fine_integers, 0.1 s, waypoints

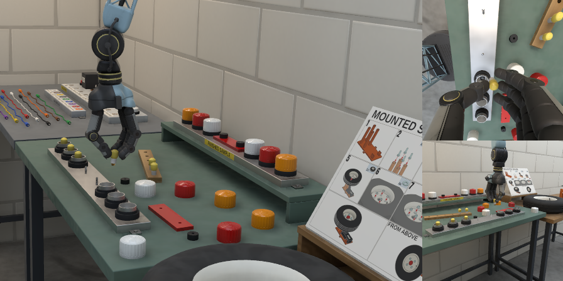R 478 -37 982, 6 -2 -100, 97 -25 6, 15, tips 0 -18 175, 30 12 176, 0 20 179, -30 14 176. Camera -478 -1518 1448, 64 73 -24, 76 -65 5
47830,-3688,98163,24476,18865,588,1478,0,-1789,17486,3034,1187,17625,0,2019,17884,-3034,1362,17588

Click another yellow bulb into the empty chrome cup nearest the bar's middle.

45122,-5331,97663,24637,18696,494,34,0,-1268,17384,3034,1189,17629,0,925,17562,-3034,1462,17688
